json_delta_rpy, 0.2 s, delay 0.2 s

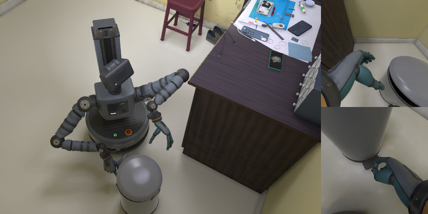R 343 -63 109, -19 47 -86, 92 -23 -33, 0, tips 33 78 95, 29 110 121, 5 40 64, -10 37 59, -22 37 54. L 414 178 441, 50 -39 -77, -56 -83 6, 88, tips 15 5 125, 21 -98 126, 4 -98 125, -13 -99 122, -27 -98 106. Camera 1088 -80 1774, -56 20 -80, 27 96 5

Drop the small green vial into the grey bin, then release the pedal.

{"right": {"position": {"x": -13.3, "y": -10.8, "z": 9.1}}}
